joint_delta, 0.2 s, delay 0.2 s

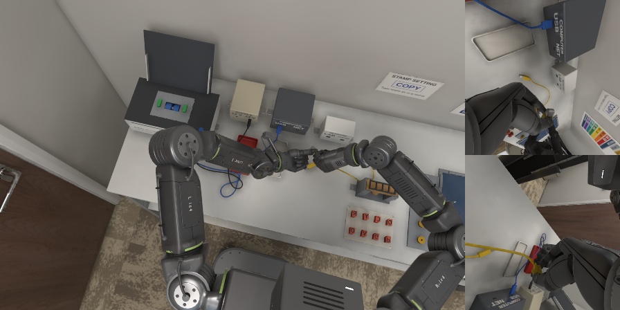R joints 75 42 -73 101 108 -64 -110, 512 -52 184, 53 42 -74, -78 58 -23, 3, tips 13 28 104, 13 50 105, 5 37 58, -8 34 51, -17 33 46. L joints 113 24 -143 113 -45 -23 -34, 521 -35 175, 42 -89 16, -14 11 98, 2, tips 14 -28 104, 13 -48 106, 6 -38 53, -9 -36 47, -18 -35 43. Torso joints 763. Base. Camera 140 138 1159, 30 7 -95, 24 -97 1

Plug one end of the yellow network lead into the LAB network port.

R500500500499500500499497t502518493i503483492m500500497r500500498l500500498 L500501500500499501500498t504481493i504520491m500500500r500501500l501501501 B500500500
